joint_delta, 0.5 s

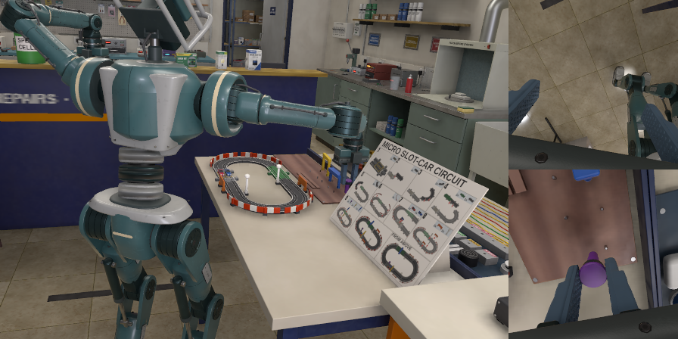R joints 71 83 -82 86 -92 79 -31, 402 -538 65, 0 0 -100, 57 -82 0, 26. L joints 13 129 -9 107 128 -85 8, 327 445 320, 0 0 -100, 0 -100 0, 110. Torso joints 430. Base. Camera -1078 -675 581, 90 29 -33, 33 -94 6

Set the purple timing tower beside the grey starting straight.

R578488541605501623615490 L499498497504496505502500 T504
